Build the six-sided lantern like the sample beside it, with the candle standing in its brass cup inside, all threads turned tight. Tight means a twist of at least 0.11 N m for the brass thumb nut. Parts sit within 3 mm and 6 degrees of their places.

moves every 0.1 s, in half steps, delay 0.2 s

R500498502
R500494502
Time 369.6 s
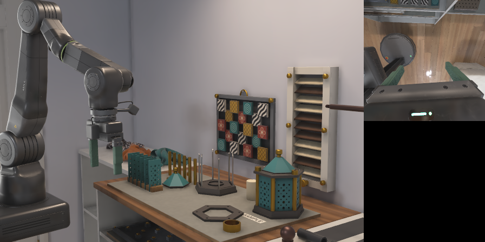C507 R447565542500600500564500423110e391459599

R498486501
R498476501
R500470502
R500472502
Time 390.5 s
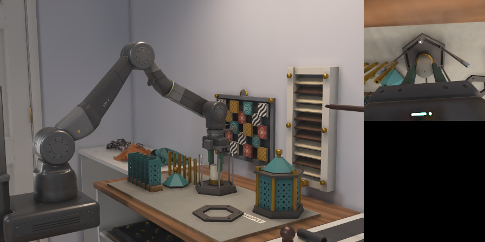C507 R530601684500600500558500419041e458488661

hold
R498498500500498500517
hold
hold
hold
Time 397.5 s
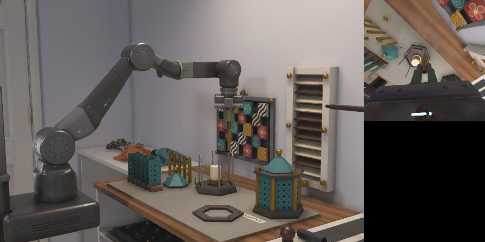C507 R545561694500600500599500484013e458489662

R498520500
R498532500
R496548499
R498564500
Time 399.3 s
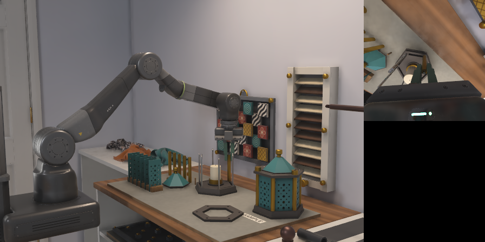C507 R545593694500600500599500484013e464497665

hold
hold
R499492498
R499480498
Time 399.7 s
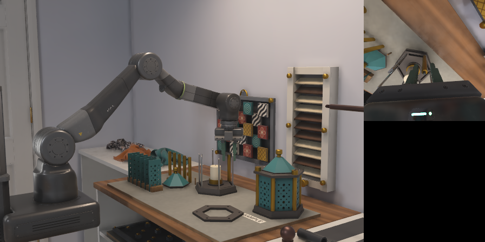C507 R545593694500600500599500484030e464497665

R498464500
R498450500
R491446502
R480452508
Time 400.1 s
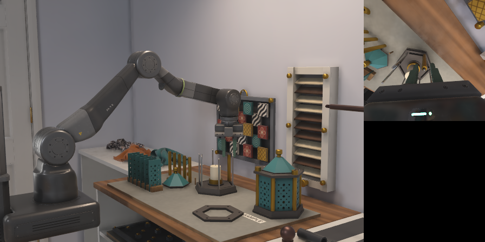C507 R545588694500600500599500484030e463496665

R459460519
R433472532
R417484540
R412496543
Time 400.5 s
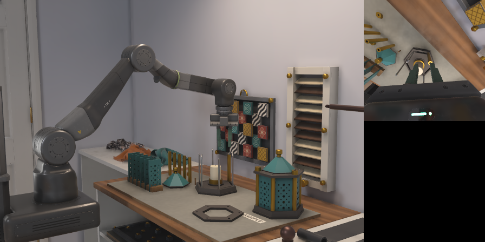C507 R538578697500600500599500484030e458490664

R412504541
R414512542
R419520539
R431528533
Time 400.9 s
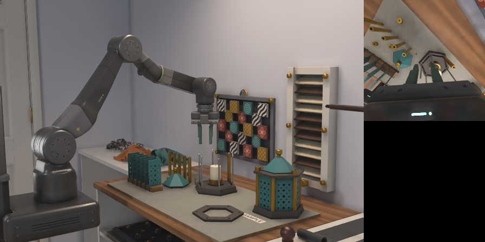C507 R519578706500600500599500484030e446482666

R449532523
R471536512
R487532503
R496522501
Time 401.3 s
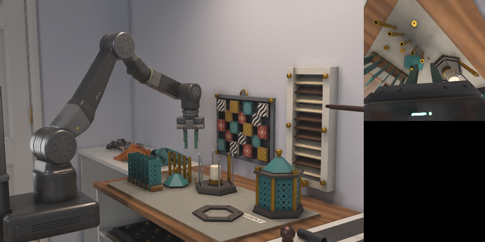C507 R506585713500600500599500484030e439479670

R498512500
R499504498
hold
hold
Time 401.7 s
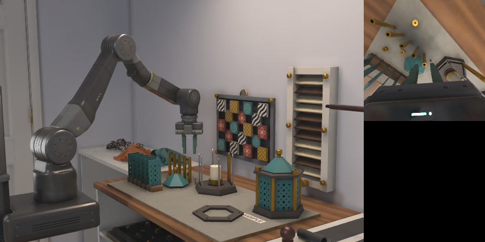C507 R505589714500600500599500484030e440480671

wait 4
R499512496
R499524496
R499534498
R499538498
R499530498
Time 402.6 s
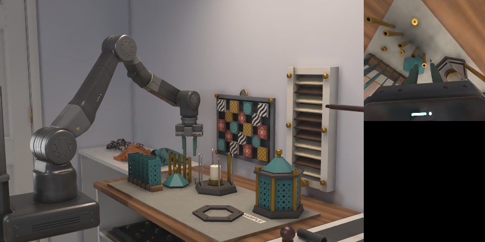C507 R506592713500600500599500484030e441481672

R498516500
R498506500
hold
hold
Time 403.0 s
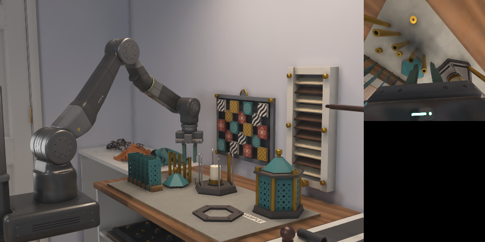C507 R505599713500600500599500484030e443484674

hold
R500498498500500500477
hold
hold
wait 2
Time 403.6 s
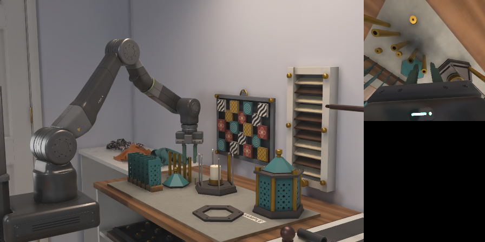C507 R506599713500600500599500484030e443484674

hold
R498492500
R498480500
R499464498
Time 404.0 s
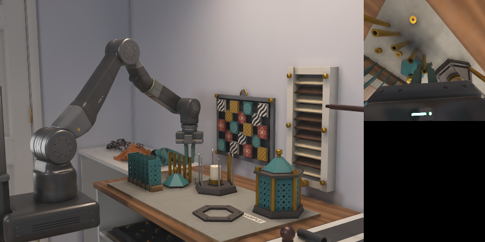C507 R506599713500600500599500484013e443484674

R499450498
R506444491
R521444478
R537444463
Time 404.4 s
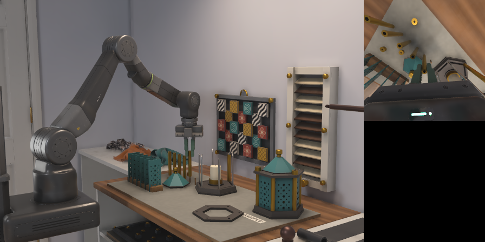C507 R506590713500600500599500484013e441481672

R553440451
R558440444
R561442440
R564444439
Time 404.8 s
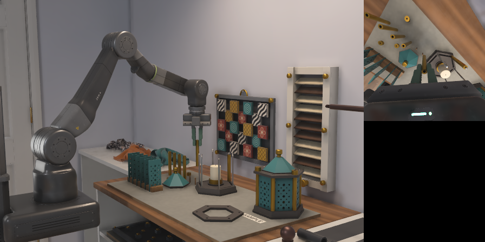C507 R515578704500600500599500484013e441478666

R564444439
R564446439
R565448439
R563454443
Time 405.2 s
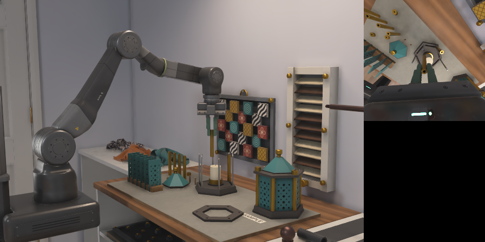C507 R529566691500600500599500484013e447478659

R555458447
R545470457
R532488468
R519502482
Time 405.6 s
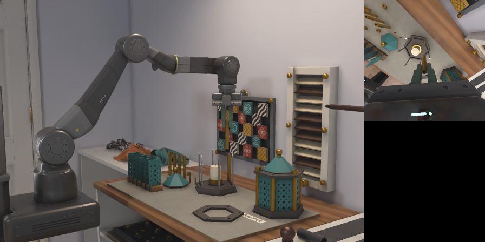C507 R543556679500600500599500484013e454482654

R506510491
R499508498
R496504501
hold
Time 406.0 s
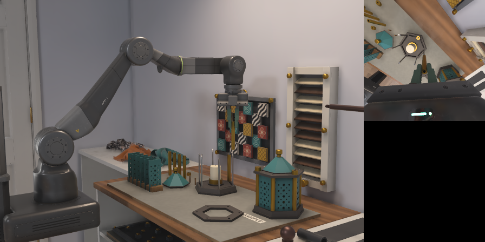C507 R547557675500600500599500484013e458484653

hold
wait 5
R498506501
R498516501
R498522501
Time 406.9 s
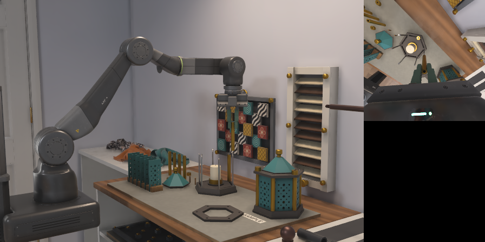C507 R546558676500600500599500484013e458484653

R496524499
R496520499
R498514500
hold
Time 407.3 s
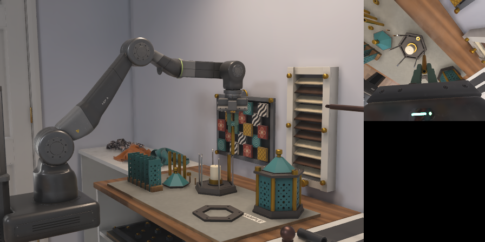C507 R546562676500600500599500484013e458485653

R498502500
hold
hold
R498510500
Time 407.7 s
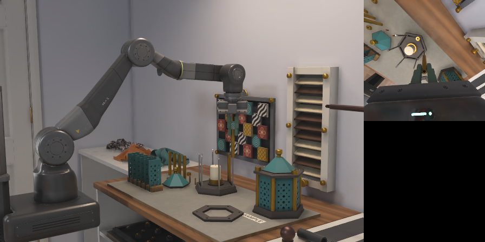C507 R546565676500600500599500484013e459485653

R498528500
R498552500
R498570500
R496578499
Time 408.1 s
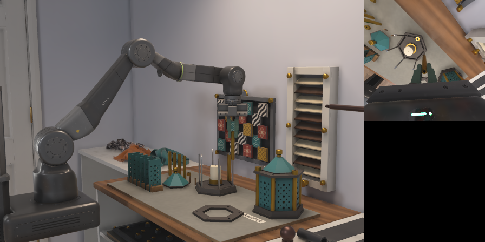C507 R546568676500600500599500484013e459486654

R496574499
R498562501
R498548501
R498530500
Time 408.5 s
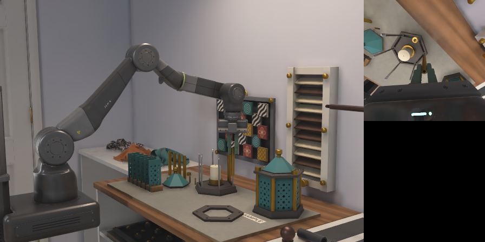C507 R546584676500600500599500484013e463490655

R498516500
R498506500
hold
R498498500
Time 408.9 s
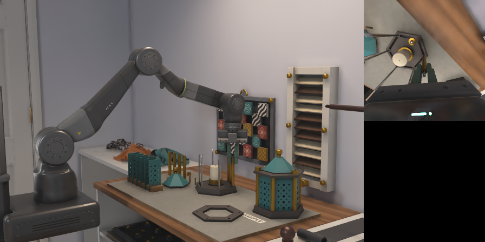C507 R546593676500600500599500484013e465493657

hold
R498498500500500500517
hold
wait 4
R498496500
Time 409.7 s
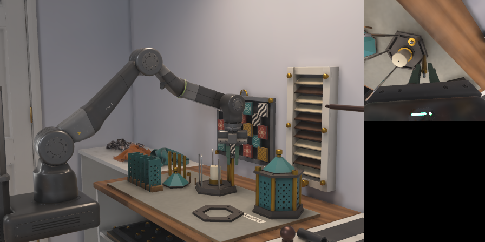C507 R546593676500600500599500484030e465493657

R498486500
R498472500
R496454499
R496442501
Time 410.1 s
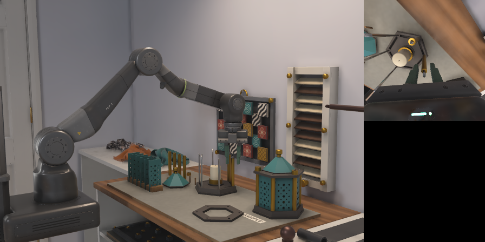C507 R546592676500600500599500484030e465493656

R492444506
R485456513
R466470531
R445482549
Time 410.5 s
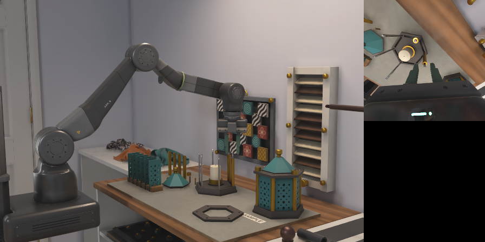C507 R546581677500600500599500484030e462489655

R432490564
R428494570
R428498570
R426504569
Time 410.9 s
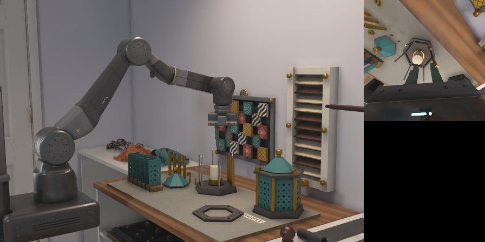C507 R536577687500600500599500484030e454484659

R426506569
R426508569
R428512570
R429516566
